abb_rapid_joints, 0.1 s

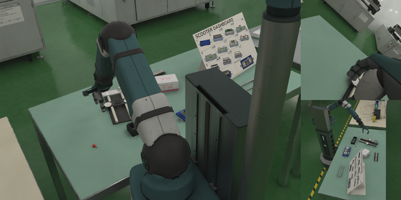R joints 87 49 90 4 -1, 105 -656 92, -1 -1 -100, 6 -100 0, 56, tips 15 11 125, 24 82 125, 7 82 125. Torso joints 662. Base. Camera 259 515 871, -26 -79 -56, -93 36 -7
MoveAbsJ [87.4,48.8,89.8,4.2,-1.0], vmax, fine, tool0;
g_MoveTo 55.6;
Set_thumb [15.2,11.4,124.5];
Set_index [23.7,82.1,125.2];
Set_middle [6.9,81.9,125.2];
Set_torso [661.7];
Set_base [0.0,0.0,0.0];

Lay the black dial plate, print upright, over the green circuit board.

MoveAbsJ [90.9,53.3,80.7,8.0,-0.9], vmax, fine, tool0;
g_MoveTo 56.0;
Set_thumb [15.3,11.6,124.5];
Set_index [23.7,82.3,125.2];
Set_middle [6.8,82.0,125.2];
